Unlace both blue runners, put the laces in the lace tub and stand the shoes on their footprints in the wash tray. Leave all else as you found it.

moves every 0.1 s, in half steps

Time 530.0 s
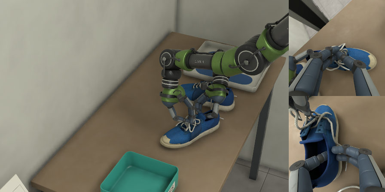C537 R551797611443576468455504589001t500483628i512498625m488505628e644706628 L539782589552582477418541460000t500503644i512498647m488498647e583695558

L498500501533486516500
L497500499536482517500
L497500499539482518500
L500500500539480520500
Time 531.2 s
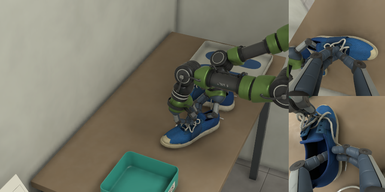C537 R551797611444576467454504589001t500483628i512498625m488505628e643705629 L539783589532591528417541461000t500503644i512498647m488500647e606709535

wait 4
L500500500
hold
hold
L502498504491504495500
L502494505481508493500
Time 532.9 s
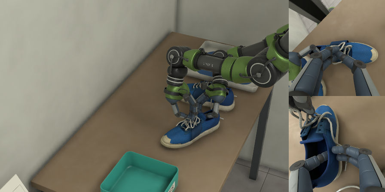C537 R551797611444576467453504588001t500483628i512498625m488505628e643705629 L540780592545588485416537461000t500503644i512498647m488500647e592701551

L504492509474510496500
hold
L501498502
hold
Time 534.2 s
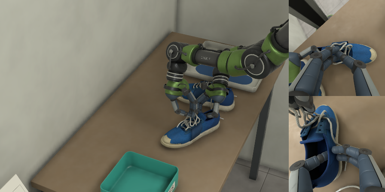C537 R551797612444576467453504588001t500483628i512498625m488505628e643705629 L540779594546586476415535461000t500503644i512498647m488502646e588697557

L497494503
L498494505
L497494503
hold
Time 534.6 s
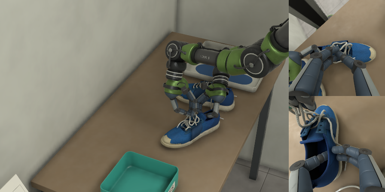C537 R551797612444576467453504588001t500483628i512498625m488505628e643706629 L540778594546586476415535461000t500503644i512498647m488502646e588697558

hold
hold
hold
L498496501
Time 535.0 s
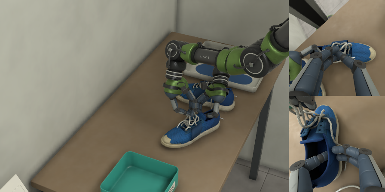C537 R551797612444576467453504588001t500483628i512498625m488505628e643706629 L540778594546586476415535461000t500503644i512498647m488502646e588697558

L496494502
L496490502
L495488502
L494486505
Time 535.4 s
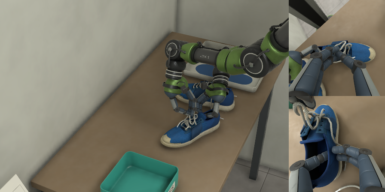C537 R552797612444576467453504588001t500483628i512498625m488505628e643706629 L540778594546586476415535461000t500503644i512498647m488502646e588697558

L492484506
L492482506
L490482507
hold
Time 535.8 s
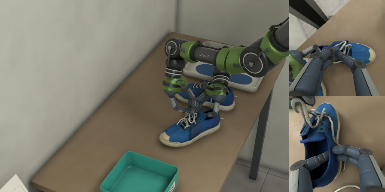C537 R551796612443575467454503588000t500485627i512499624m488505628e644706629 L539776595546586476415535461000t500503644i512498647m488502646e588697558

hold
hold
hold
hold
hold
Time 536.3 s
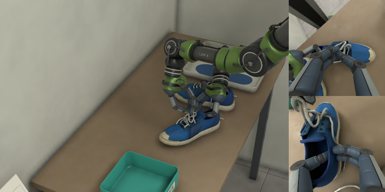C537 R551796612443575467453504588001t500485627i512500625m488505628e643706629 L539776595546586476415535461000t500503644i512498647m488502646e587696558

hold
hold
hold
hold
hold
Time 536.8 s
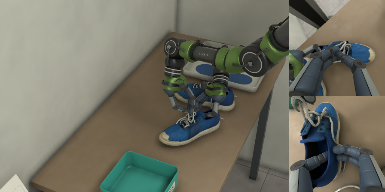C537 R551796612443575467454504588001t500485627i512500625m488505628e643706629 L539776595546586476415535461000t500503644i512498647m488502646e587696558

hold
hold
hold
hold
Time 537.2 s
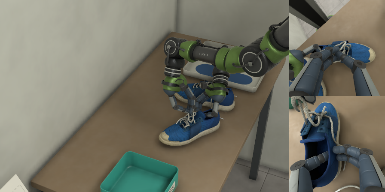C537 R551796612443575467454504588001t500485627i512500625m488505628e643706629 L539776595546586476415535461000t500503644i512498647m488502646e587696558

hold
hold
hold
hold
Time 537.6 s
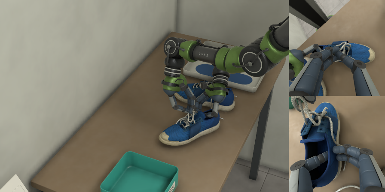C537 R551796612443575467454504589001t500485627i512500625m488505628e643706629 L538775595546586476415535461000t500502644i512498647m488501646e587696558

hold
Lt500478486
hold
L499502503500502500500
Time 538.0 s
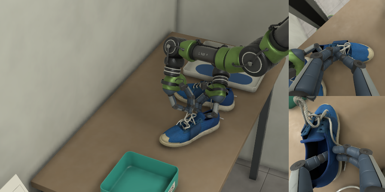C537 R551797612443576467454504589001t500484628i512499626m488505628e643706629 L538775595546586476415535461000t500501643i512499646m488502646e587696558

L499504507
L498508510500504500500
L499510512
L499512512503504501500
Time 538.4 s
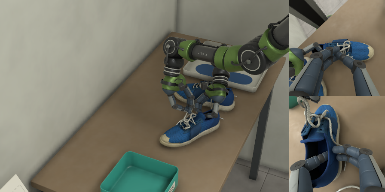C537 R551797612444576467453504588001t500484628i512499626m488505628e643706629 L538776596545586476414535462000t500501643i512499646m488502646e586695560

L499512513
L499512512508500503500
L497510512511496504500
L497510512511496504500
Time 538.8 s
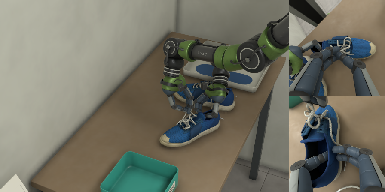C537 R551797612444576467453504588001t500484628i512499626m488505628e643706629 L537778599544587478414535464000t500501643i512499646m488502646e586695560

L495510513511496506500
L495510513511496506500
L497510512511496506500
L497506508508496503500
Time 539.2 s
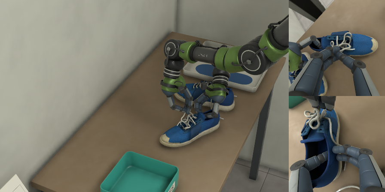C537 R551797612444576467453504588001t500484628i512499626m488505628e643706629 L536780601542589484413535464000t500501643i512499646m488502646e587696559

hold
hold
hold
hold
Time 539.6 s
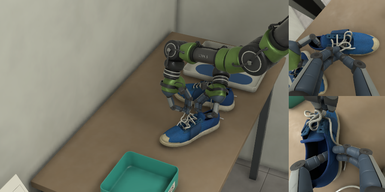C537 R551797612444576467454504589001t500484628i512499626m488505628e643706629 L536780602542590487414535463000t500501643i512499646m488502646e587696559

hold
hold
hold
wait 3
L501496497
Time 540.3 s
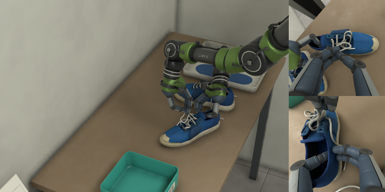C537 R551797612444576467454504588001t500484628i512499626m488505628e643706629 L536780602542590487414535463000t500501643i512499646m488502646e587696559

L504492494503500501500
L504488489
L503488488503500503500
L503486488503500503500
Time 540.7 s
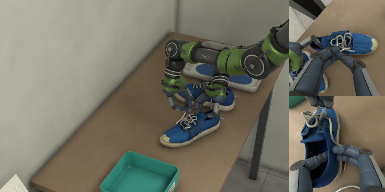C537 R551797612444576467453504588001t500484628i512499626m488505628e643706629 L537779600541590488413534464000t500501643i512499646m488502646e589698556

L503488488503500503500
L503486488505498502500
L502486486508498503500
L501486487511496504500
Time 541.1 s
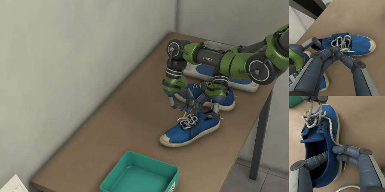C537 R551797612444576467453504588001t500484628i512499626m488505628e643706629 L537777598539591491413534464000t500501643i512499646m488502646e592700553

L501486487511496504500
L501486488511496504500
L500484489509496505500
L499482492
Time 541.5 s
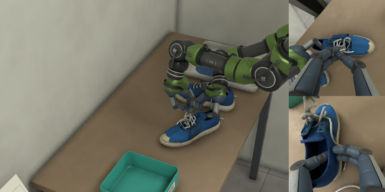C537 R551797612444576467453504588001t500484628i512499626m488505628e643706629 L537775596537593497413534464000t500501643i512499646m488502646e595703548

L496480495
L493478499
L489476500
hold
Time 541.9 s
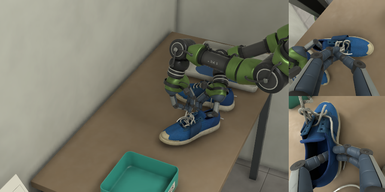C537 R552796612443575467453504588001t500485627i512500625m488505628e643706629 L538773596537593498413534464000t500501643i512499647m488502646e596704547

hold
hold
hold
hold
hold
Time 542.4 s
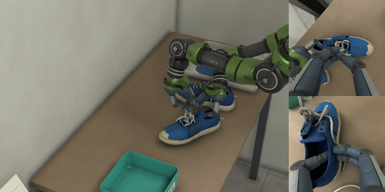C537 R551796612443575466454504588001t500485627i512500625m488505628e643706629 L537773595537593498413534464000t500501643i512499647m488502646e596704547

hold
hold
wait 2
L498496501
L503502497
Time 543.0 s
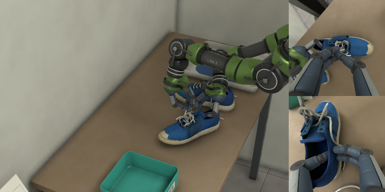C537 R551796612443575467454504588001t500485627i512500625m488505628e643706629 L537773595537593498413534464000t500501643i512499647m488502646e596704547

L507510492
L512516488502500499500
L513514481510494502500
L515510474520486506500
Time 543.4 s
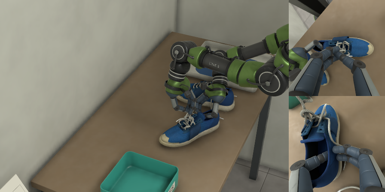C537 R551797611444576467454504588001t500484628i512499626m488505628e643705629 L538775593537593501413534464000t500501643i512499647m488502646e598705545

L512506468530480508500
L512504464535476510500
L512502464536476512500
L513502466534476511500
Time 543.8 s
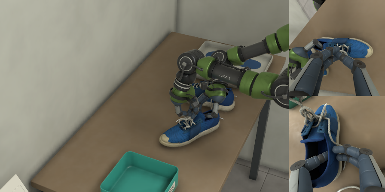C537 R551797611443576467453504588001t500484628i512499626m488505628e643705629 L540775588530593523416537460000t500501643i512499647m488502646e607709535

L512506468526482508500
L512510468518488505500
L513514470
L513518470
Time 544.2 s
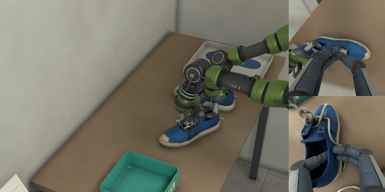C537 R551797611443576467453504588001t500484628i512499626m488505628e643705629 L542777584525591534418538458000t500501643i512499647m488502646e615710528

hold
L506508489
hold
hold
hold
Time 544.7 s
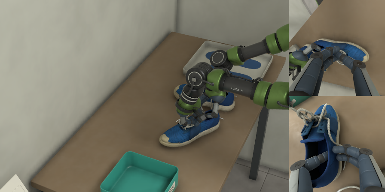C537 R551797611444576467453504588001t500484628i512499626m488505628e643705629 L542778582525591534418538458000t500501643i512499647m488502646e617711527

L507496506
L512490512498500501500
L517486519
L521484521498502501500
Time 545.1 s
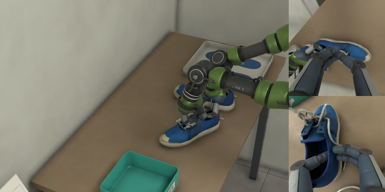C537 R551797611444576467453504588001t500484628i512499626m488505628e643705629 L544777583524591533418537457000t500501643i512499647m488502646e617711527

L521482523
L522484525
L520490526505496496500
L519496529507492492500
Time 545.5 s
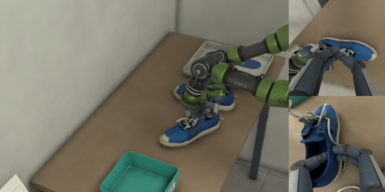C537 R551797611444576467453504588001t500484628i512499626m488505628e643705629 L547775587525591534418538458000t500501643i512499647m488502646e618711527

L518500529512490488500
L518502531514488487500
L517504532512488488500
L516506530510490489500
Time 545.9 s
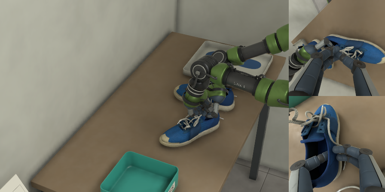C537 R551797611444576467453504588001t500484628i512499626m488505628e643705629 L550775592528586541424547455000t500501643i512499647m488502646e618711527

L512506527507494492500
L508506523
L506506519
L505504515
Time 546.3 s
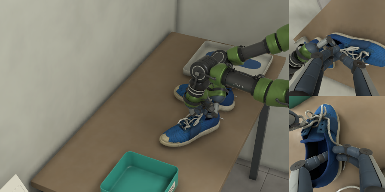C537 R551797611444576467453504588001t500484628i512500626m488505628e643705629 L551776595530585544426550455000t500501643i512499647m488502646e617711528

L504504514
L504502514
L504500514
L504500514
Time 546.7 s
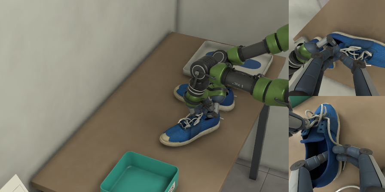C537 R551797612443575467453504588001t500484628i512500626m488505628e643705629 L552777598530585544426549455000t500501643i512499647m488502646e616711529

L506498513
L506496513
hold
L503494507
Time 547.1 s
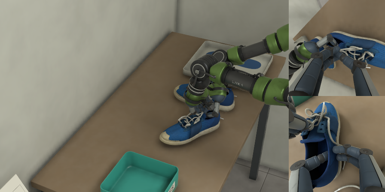C537 R552796612443575466452504588001t500484628i512500625m488505628e643706629 L552777599530585544426549455000t500501643i512499647m488502646e616710529

hold
hold
hold
hold
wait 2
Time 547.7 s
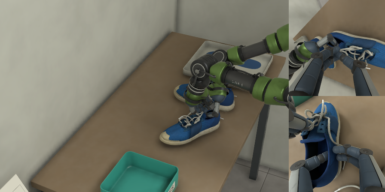C537 R552796612443575466452504588001t500484628i512500625m488505628e643705629 L552777599530585544426549455000t500501643i512499647m488502646e616710529

hold
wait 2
L497496497
L490494492
L479492483
